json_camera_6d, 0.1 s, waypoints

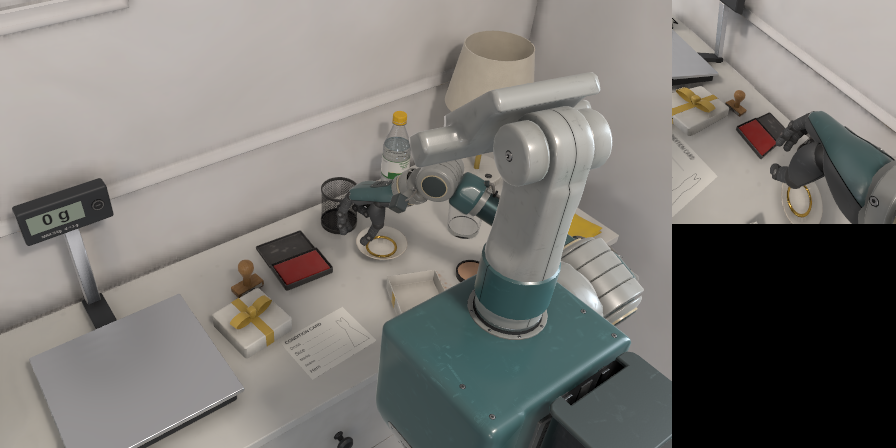R 36 16 1274, -26 76 60, -80 -52 31, 27, tips 15 24 125, 24 66 126, 6 66 125, -10 40 66, -21 39 60. Camera 965, 2 -76 -65
{"arm": {"position": [0.036, 0.016, 1.274], "rotation": [-0.540, 0.396, -0.743, -0.800, -0.517, 0.306], "gripper": 0.027, "thumb": [0.015, 0.024, 0.125], "index": [0.024, 0.066, 0.126], "middle": [0.006, 0.066, 0.125], "ring": [-0.010, 0.040, 0.066], "little": [-0.021, 0.039, 0.060]}}

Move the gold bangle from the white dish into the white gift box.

{"arm": {"position": [0.104, 0.003, 1.321], "rotation": [-0.488, 0.514, -0.706, -0.837, -0.504, 0.212], "gripper": 0.021, "thumb": [0.015, 0.028, 0.124], "index": [0.024, 0.064, 0.125], "middle": [0.006, 0.064, 0.125], "ring": [-0.010, 0.041, 0.066], "little": [-0.021, 0.039, 0.059]}}
